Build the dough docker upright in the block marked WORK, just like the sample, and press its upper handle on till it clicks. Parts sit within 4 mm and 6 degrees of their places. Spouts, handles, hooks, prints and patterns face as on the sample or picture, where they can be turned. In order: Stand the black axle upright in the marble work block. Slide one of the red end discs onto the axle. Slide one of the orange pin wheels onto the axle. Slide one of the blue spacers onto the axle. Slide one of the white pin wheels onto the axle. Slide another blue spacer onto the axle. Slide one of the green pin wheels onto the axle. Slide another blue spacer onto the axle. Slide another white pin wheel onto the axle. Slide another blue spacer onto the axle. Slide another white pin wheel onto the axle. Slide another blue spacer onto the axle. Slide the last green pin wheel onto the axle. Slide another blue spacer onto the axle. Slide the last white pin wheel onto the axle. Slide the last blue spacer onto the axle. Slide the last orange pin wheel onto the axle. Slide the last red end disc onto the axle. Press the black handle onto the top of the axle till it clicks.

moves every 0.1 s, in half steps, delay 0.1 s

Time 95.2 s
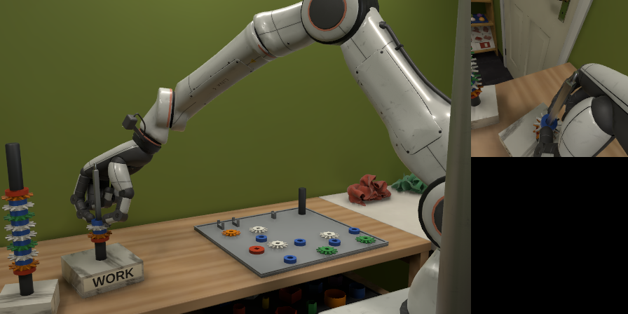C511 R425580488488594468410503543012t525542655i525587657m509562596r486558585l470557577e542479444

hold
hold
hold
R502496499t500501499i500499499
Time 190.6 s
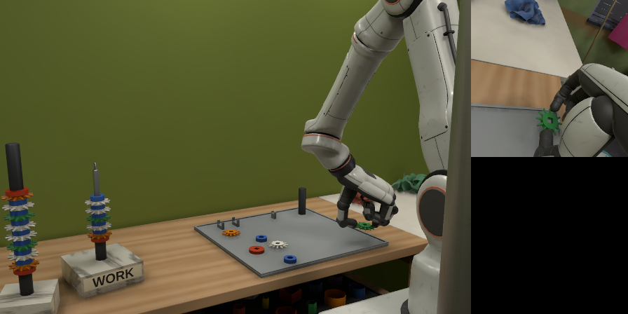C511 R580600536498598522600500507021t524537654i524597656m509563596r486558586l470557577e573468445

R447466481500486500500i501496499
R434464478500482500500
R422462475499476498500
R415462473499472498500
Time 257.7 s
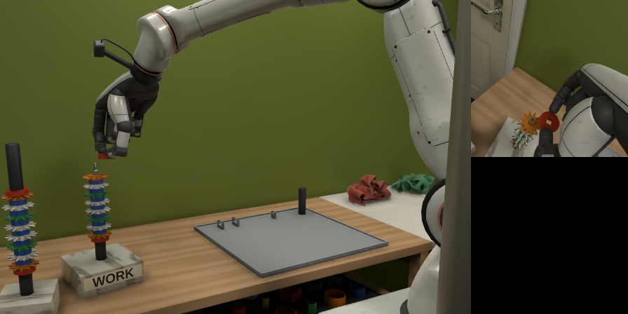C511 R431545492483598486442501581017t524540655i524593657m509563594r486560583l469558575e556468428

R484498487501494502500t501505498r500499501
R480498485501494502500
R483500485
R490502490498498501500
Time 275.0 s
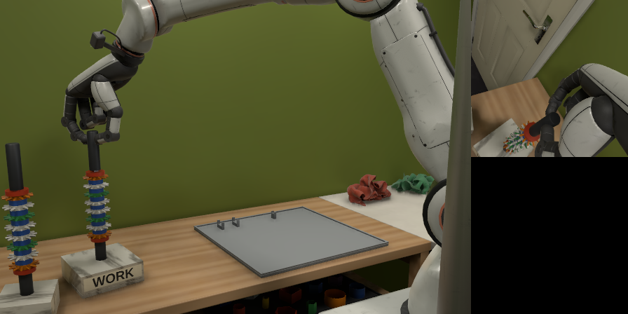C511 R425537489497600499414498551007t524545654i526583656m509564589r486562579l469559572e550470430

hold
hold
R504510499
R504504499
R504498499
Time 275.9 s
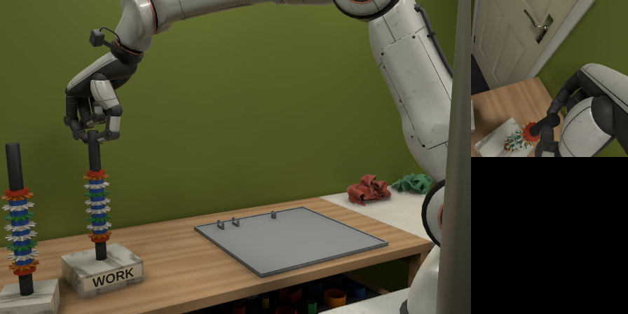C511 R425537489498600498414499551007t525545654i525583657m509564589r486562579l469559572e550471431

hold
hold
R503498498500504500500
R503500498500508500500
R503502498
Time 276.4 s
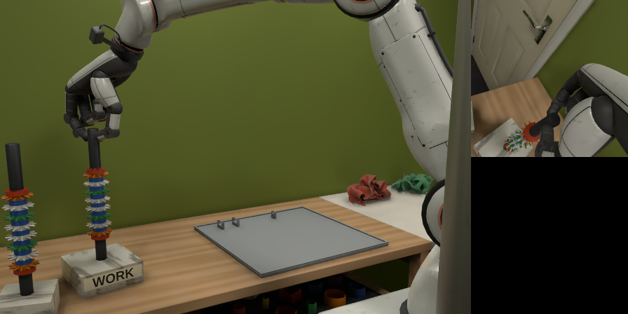C511 R426536489498600498414499552007t525545654i525583657m509564589r486562579l469559572e550470430

R502502499
R503500500
R504496499
hold
R502496499
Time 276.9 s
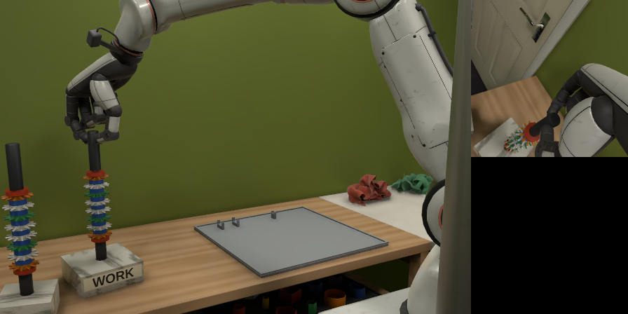C511 R426537489498600498416499554007t525545654i525583657m509564589r486562579l469559572e550470430

R502498499t502516494i503484491
R503496498t501505498i501494497
Rt500499500i500501500
R503494500t500499500
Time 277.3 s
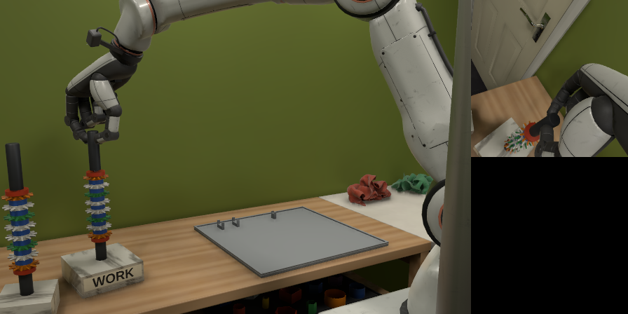C511 R425537489498600498416499554008t525544655i525583657m509564589r486562579l469559572e550470430

R503494500t500499500i500502500
Rt500498499i500502499
R503492498t500495499i499506499m500499503r500499502l500499502
R503484498t499489501i499512499m500499508l501496504
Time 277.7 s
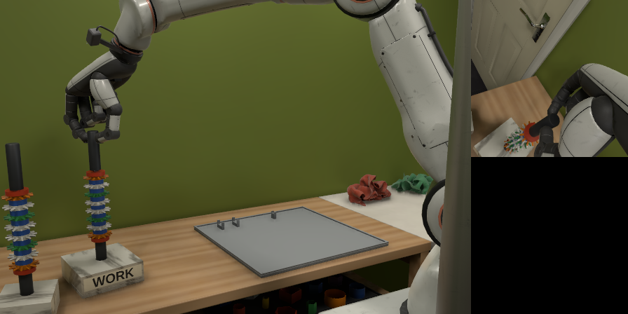C511 R425536489498600498416499554012t525542655i525586657m509564589r486562579l469559572e550470430

R506474498t498489504i498514500m500499508r500497508l500499506
R510458497t499494501i499509500m500500509r500498505l502497506
R518446494t499500498m499499508r500498509l501499507
R535444483m499499507r500499507l501499506
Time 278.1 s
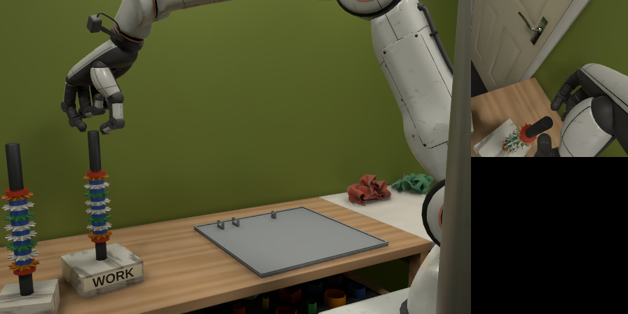C511 R426531489498600498416499554029t523531657i523600657m509563598r486559586l469557578e551470430

R550446476t500501499r500499506
R556458474l501500502
R553472476
R541486481
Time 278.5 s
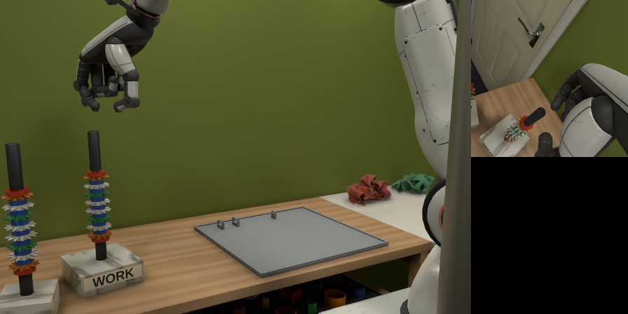C511 R437520484497600498416498554027t523532655i523601657m508562605r486557594l470555584e560466425

R528490488
R515496493
hold
hold
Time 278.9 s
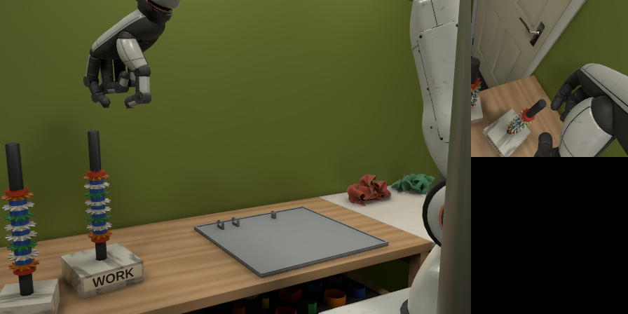C511 R441518481498600498416499554027t523532655i523601657m508562605r486557594l470555584e566464422

hold
hold
hold
hold
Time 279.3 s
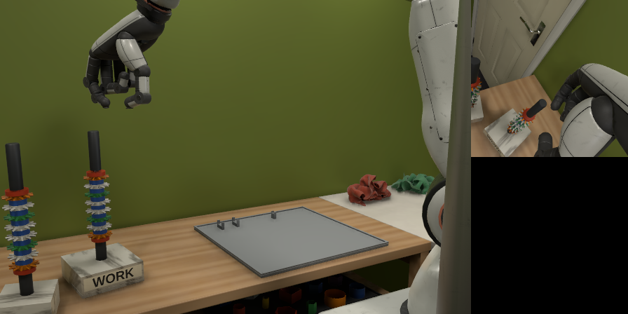C511 R441518481498600498416499554027t523532655i523601657m508562605r486557594l470555584e565464423

hold
hold
R504498499
hold
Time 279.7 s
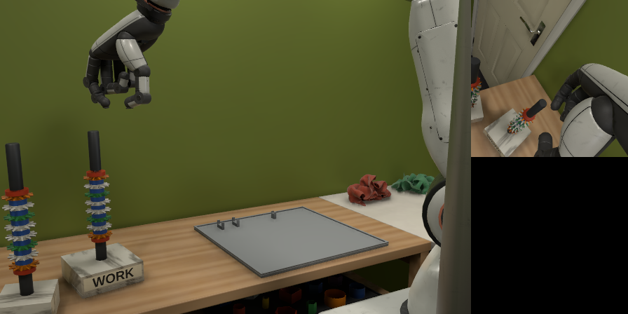C511 R441518481498600498416499554027t523532655i523601657m508562605r486557594l470555584e565464423

done
